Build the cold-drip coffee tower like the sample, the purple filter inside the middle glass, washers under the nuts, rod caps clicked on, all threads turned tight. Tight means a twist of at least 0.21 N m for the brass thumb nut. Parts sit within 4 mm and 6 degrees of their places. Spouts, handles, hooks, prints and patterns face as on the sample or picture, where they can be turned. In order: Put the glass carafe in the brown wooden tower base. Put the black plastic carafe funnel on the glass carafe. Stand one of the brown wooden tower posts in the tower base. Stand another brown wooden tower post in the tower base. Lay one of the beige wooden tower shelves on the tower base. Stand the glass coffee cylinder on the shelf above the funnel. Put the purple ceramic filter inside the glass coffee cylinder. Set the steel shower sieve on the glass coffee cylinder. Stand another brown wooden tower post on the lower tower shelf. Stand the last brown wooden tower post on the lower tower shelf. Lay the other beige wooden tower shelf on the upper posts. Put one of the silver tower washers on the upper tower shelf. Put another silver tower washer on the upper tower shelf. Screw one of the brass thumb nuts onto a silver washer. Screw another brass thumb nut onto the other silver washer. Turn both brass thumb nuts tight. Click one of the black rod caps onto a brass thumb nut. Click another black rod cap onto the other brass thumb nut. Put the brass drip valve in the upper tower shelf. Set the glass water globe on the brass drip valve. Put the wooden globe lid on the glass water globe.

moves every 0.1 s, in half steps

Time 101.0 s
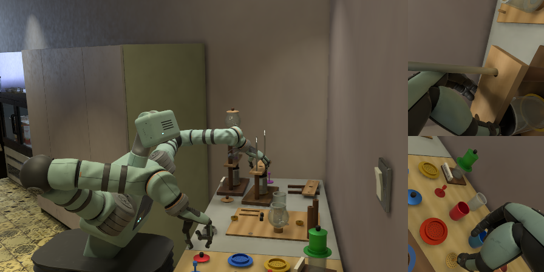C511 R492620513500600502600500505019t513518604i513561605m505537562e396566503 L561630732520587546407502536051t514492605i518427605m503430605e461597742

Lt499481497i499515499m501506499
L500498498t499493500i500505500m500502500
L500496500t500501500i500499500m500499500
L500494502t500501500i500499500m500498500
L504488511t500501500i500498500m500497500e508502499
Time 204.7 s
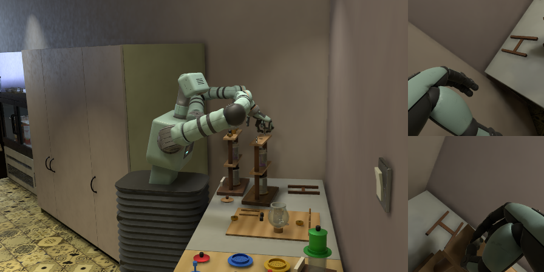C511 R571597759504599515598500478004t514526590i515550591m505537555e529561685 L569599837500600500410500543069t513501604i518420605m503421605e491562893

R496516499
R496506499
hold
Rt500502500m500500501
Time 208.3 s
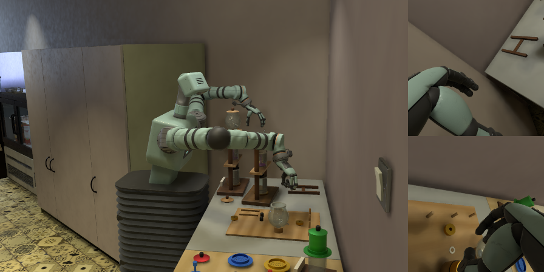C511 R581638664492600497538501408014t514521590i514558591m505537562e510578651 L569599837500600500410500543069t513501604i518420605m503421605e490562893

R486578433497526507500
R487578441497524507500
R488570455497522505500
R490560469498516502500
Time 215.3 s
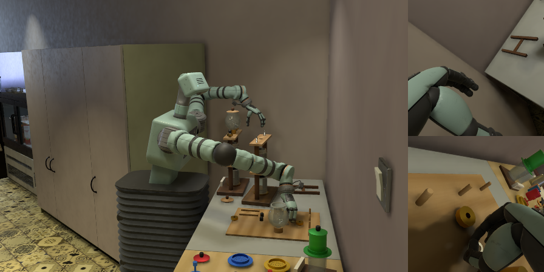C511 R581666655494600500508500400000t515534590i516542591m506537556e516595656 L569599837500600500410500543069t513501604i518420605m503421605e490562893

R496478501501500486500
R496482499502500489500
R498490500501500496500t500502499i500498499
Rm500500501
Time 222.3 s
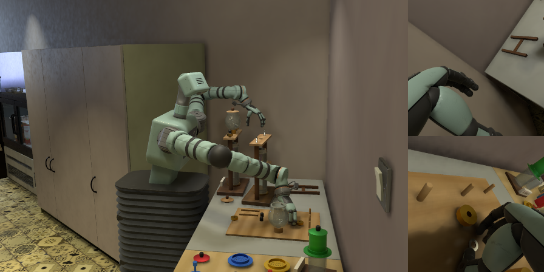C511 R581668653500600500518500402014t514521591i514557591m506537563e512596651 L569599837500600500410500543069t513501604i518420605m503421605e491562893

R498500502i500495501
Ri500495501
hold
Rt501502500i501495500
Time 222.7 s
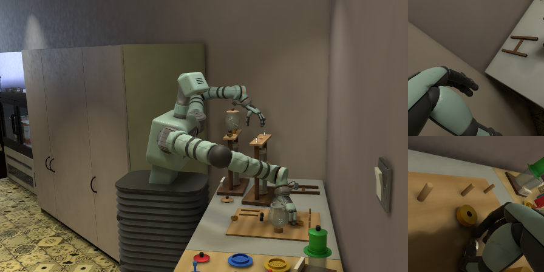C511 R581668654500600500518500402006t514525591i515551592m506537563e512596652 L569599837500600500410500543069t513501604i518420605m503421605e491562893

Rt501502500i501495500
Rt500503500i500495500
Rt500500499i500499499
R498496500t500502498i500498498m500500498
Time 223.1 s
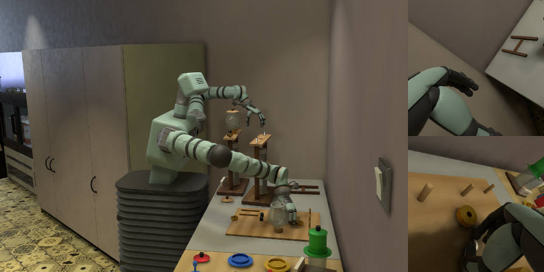C511 R581668654500600500518500402004t514526591i515549592m506537563e512596652 L569599837500600500410500543069t513501604i518420605m503421605e491562893

R498484500m500500497
R498462502500498500500t501504499i501496499
R499440506502494500500m500500497
R500424512500488500500
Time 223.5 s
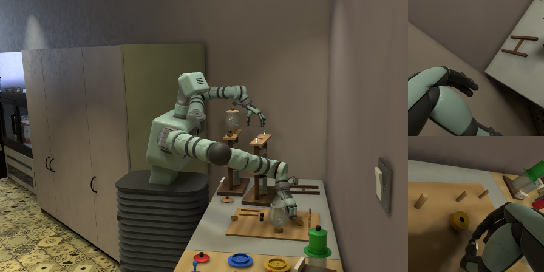C511 R581661654500600500520500402004t515526591i516549592m506537559e510592650 L569599837500600500410500543069t513501604i518420605m503421605e490562893

R502408522500484500500m500500497
R502400532500484500500
R499398539500482500500
R496398545500482500500
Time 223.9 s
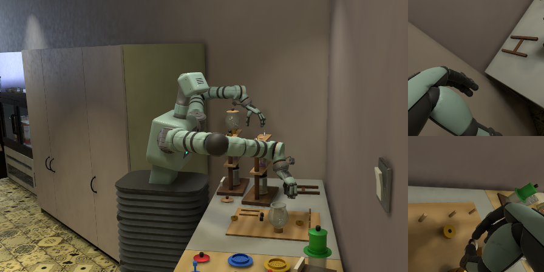C511 R582641661501600500532500405004t515526591i516549592m506537557e508582649 L569599837500600500410500543069t513501604i518420605m503421605e490562893

R493400552500482500500
R490402555500480500500
R486406557500480502500
R483408562500480502500
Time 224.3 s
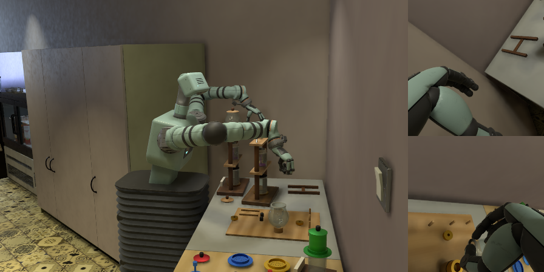C511 R580620673501600500546499411004t515526591i516549592m506537556e507571650 L569599837500600500410500543069t513501604i518420605m503421605e490562893

R479410565500480500500
R476414567502480500500
R472418570502478502500
R468420571500478500500
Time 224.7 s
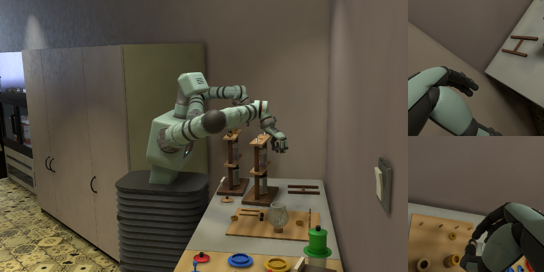C511 R575601688501600500560500420004t515526591i516548592m506537556e506561654 L569599837500600500410500543069t513501604i518420605m503421605e491562893

R462426574500478500500
R459432576500478500500
R457438579500478500500
R455450577502478502500
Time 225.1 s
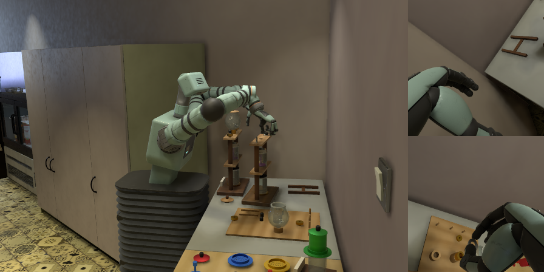C511 R566586705501600499572499431004t515526591i516548592m506537556e506550660 L569599837500600500410500543069t513501604i518420605m503421605e491562893

R457468567502480502500
R461486554502484502500
R470504538500488500500
R482518522500490500500
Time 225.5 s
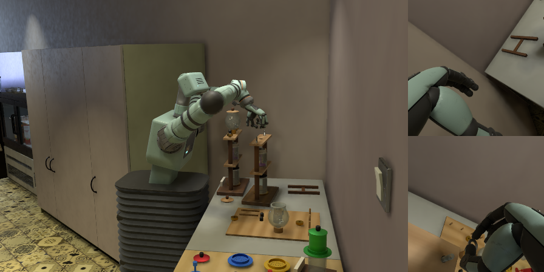C511 R558583717501600500581499441004t515526591i516548592m506537556e505545664 L569599837500600500410500543069t513501604i518420605m503421605e491562893

R492526510
R496526501
R498514498
R496502499
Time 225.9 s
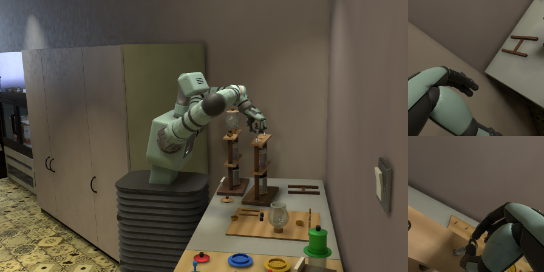C511 R557588718501600500582499443004t515526591i516548592m506537556e507547663 L569599837500600500410500543069t513501604i518420605m503421605e491562893

R496498499
hold
R498500498
R496506499
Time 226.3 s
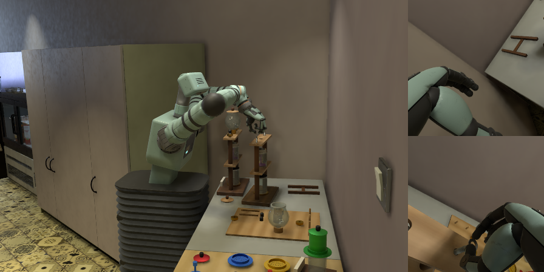C511 R557589719501600500582499443004t515526591i516548592m506537556e507547663 L569599837500600500410500543069t513501604i518420605m503421605e491562893

R496512499
R497510496
R498504498
hold
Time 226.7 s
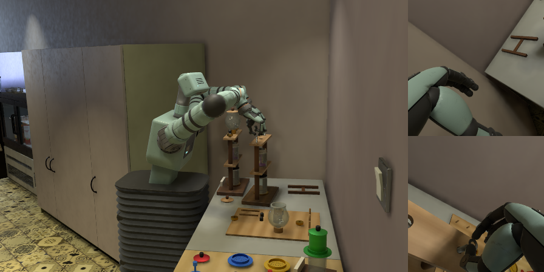C511 R557591718501600500582499443004t515526591i516548592m506537556e507548663 L569599837500600500410500543069t513501604i518420605m503421605e491562893

R496498499
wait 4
R498498498
R498500498
R498500498
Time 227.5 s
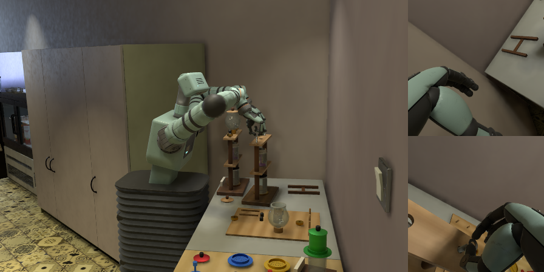C511 R557591718501600500582499443004t515526591i516548592m506537556e507548663 L569599837500600500410500543069t513501604i518420605m503421605e491562893

R498500498
R498500498
R498500498
hold
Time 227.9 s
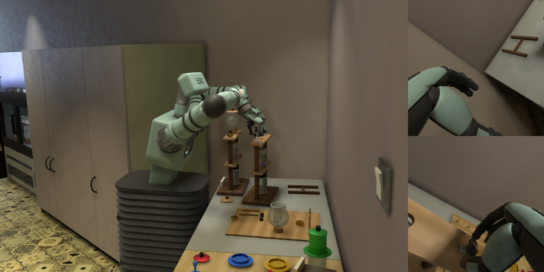C511 R557592718501600500582499443004t515526591i516548592m506537556e507549663 L569599837500600500410500543069t513501604i518420605m503421605e491562893

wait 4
R498498500
R498500500
R498502498
R495500497504500497500
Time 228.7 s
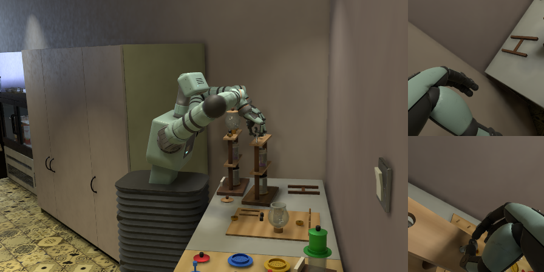C511 R557593718501600500582499443004t515526591i516548592m506537556e508549663 L569599837500600500410500543069t513501604i518420605m503421605e491562893

R495498497509500494500
R495498497514500489500e496526478
R495502497516500487500
R497512496513500492500
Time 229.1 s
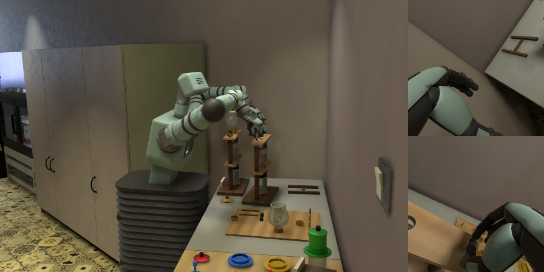C511 R557593718508599509582499443004t515526591i516548592m506537556e506553658 L569599837500600500410500543069t513501604i518420605m503421605e491562893

R498522498
R498524500
R498518500
hold
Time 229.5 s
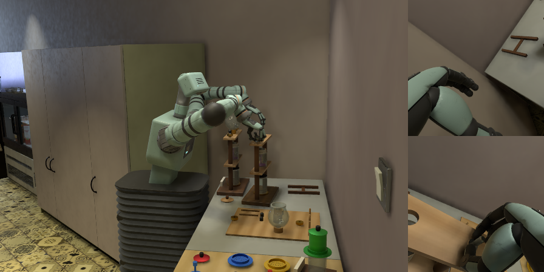C511 R557598719509599512582500443004t515526591i516548592m506537556e507556657 L569599837500600500410500543069t513501604i518420605m503421605e491562893

R496500499
hold
R498498498
Rt500503499i500497499m500500499
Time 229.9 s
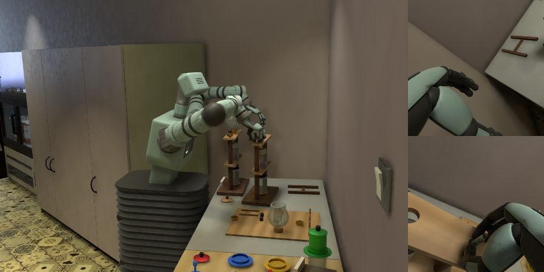C511 R557599718509599512582500443004t515526591i516548592m506537556e507556657 L569599837500600500410500543069t513501604i518420605m503421605e491562893

Rt500501500i500499500
R498494498t500499500i500501500m500500501
Rt500498500i500502500m500500501
R498492500t500497500i500503500
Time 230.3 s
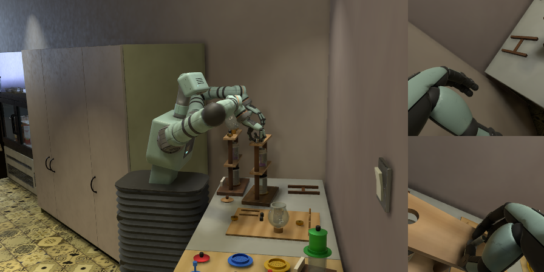C511 R557598718509599512582500443005t515525591i516549592m506537557e507556657 L569599837500600500410500543069t513501604i518420605m503421605e491562893

R498480500t499495500i499508500m500500502
R498466498t499497500m500500504
R496452499500498500500t500499499m500500504
R495442495500496500500m500500503
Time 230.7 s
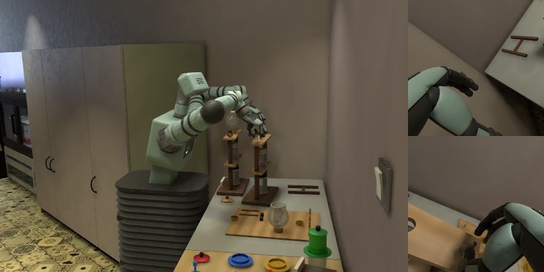C511 R557592719508599512582500443013t514521591i515557592m506537560e505553657 L569599837500600500410500543069t513501604i518420605m503421605e491562893

R493438481500492500500t500501500m500500502
R490444465498488500500
R485464450496484501500
R483482442496484503500
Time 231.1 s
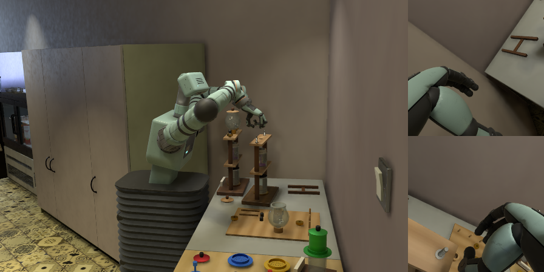C511 R555581712507599511587499451012t514522591i515557592m506537562e498552653 L569599837500600500410500543069t513501604i518420605m503421605e491562893

R487496451498488502500
R490502467498492500500
R493502485498496500500
hold
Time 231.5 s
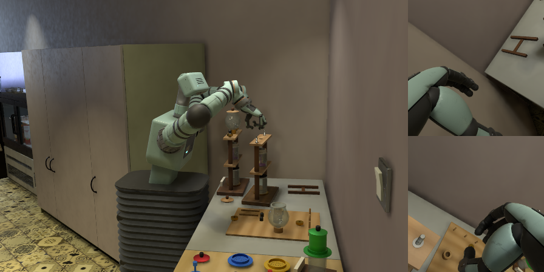C511 R553581704505599510590500457012t514522591i515557592m506537562e492555647 L569599837500600500410500543069t513501604i518420605m503421605e491562893

hold
hold
R498498498
Rt500498503i499503504m499500504
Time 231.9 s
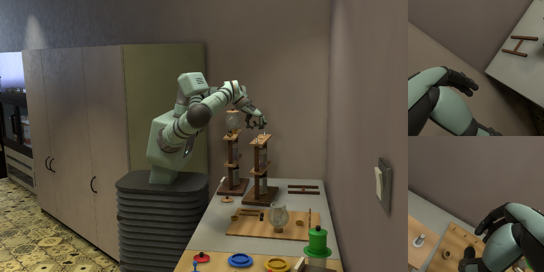C511 R553581704505599510590500457012t514522591i515557592m506537562e492555647 L569599837500600500410500543069t513501604i518420605m503421605e491562893

Rt500489510i499513511m499501518
Rt499477513i501524512m498519535
Rt501474509i503524507m498547537
Rt499479503i504518501m499545524
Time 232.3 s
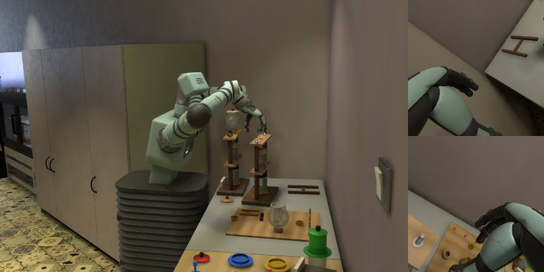C511 R553581704505599510590500457064t514498604i516584605m503565603e492555647 L569599837500600500410500543069t513501604i518420605m503421605e491562893

Rm500531508
Rt498495499m500516500
Rm500508499
hold
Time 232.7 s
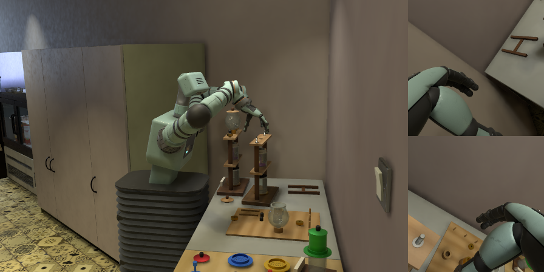C511 R553581704505599510590500457081t513490603i517589604m503589605e492555647 L569599837500600500410500543069t513501604i518420605m503421605e491562893

R498498498t500502501i500497501m500498500
R501510494500496500500t500508501i500492501m500491500
R502526487498492500500t500512501i500489501m500488500
R500544480498488500500t500511501i500488500m500489500
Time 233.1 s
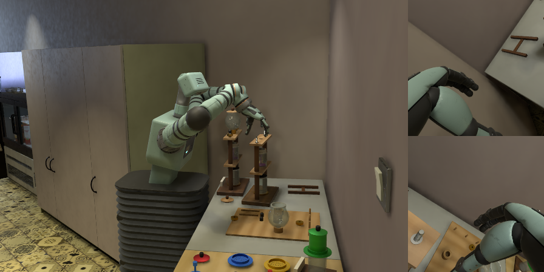C511 R554586702504599509592500460069t513498605i517579605m503579605e492558646 L569599837500600500410500543069t513501604i518420605m503421605e491562893

R499558472498484500500t500509500i500489500m500488500
R493572463498480500500i500489500m500489500
R486580456496478501500t500503498i500495500m500495500
R475582450496478501500t500507499i500496500m500496500
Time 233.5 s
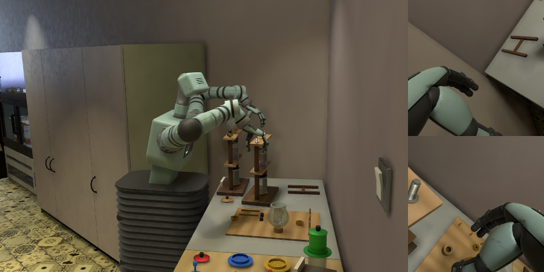C511 R553603694502600507597500475050t513506605i517568605m503568605e483567639 L569599837500600500410500543069t513501604i518420605m503421605e491562893

R466580447496478501500t500502500i500497500
R460576446498478500500t500501500i500498500
R454574445498478500500t500501500
R448572446496478501500t500506500i500497500m500498500
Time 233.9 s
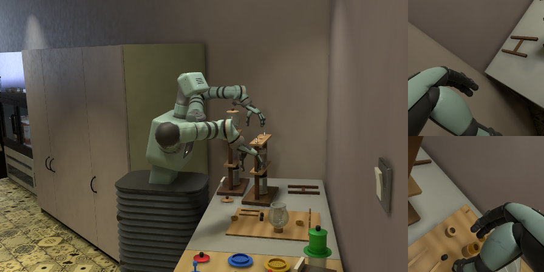C511 R544620682501600505600499491044t513509604i517566605m503566605e463570635 L569599837500600500410500543069t513501604i518420605m503421605e491562893

R446570449496480501500t500502500i501500500m500500499
R445570453496480501500t500502500m500501500
R444572457496480501500i500502500m500501500
R449576464498482500500
